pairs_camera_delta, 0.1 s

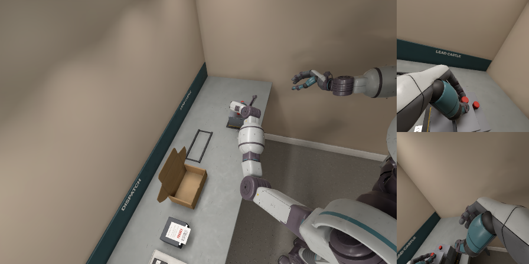R 564 -280 1189, -69 20 69, 32 -78 54, 43, tips 22 26 153, 34 90 154, 9 89 155. L 293 -190 1442, 38 -18 91, 92 18 -35, 5, tips 22 -39 153, 24 -74 155, 9 -55 79. Base. Camera 1204, -17 -61 -77

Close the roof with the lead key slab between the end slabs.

R: position x=+0 y=+0 z=-1 rotation rx=+0.1 ry=+0.0 rz=+0.0 grip=+1 thumb thumb_x=+0 thumb_y=+0 thumb_z=+0 index index_x=+0 index_y=+0 index_z=+0 | L: position x=+2 y=+6 z=+5 rotation rx=+0.5 ry=+0.1 rz=-0.2 grip=-5 thumb thumb_x=+8 thumb_y=-34 thumb_z=-13 index index_x=+6 index_y=+31 index_z=-14 middle middle_x=+0 middle_y=+0 middle_z=+0 | base forward=+0 left=+0 turn_left=+0.0
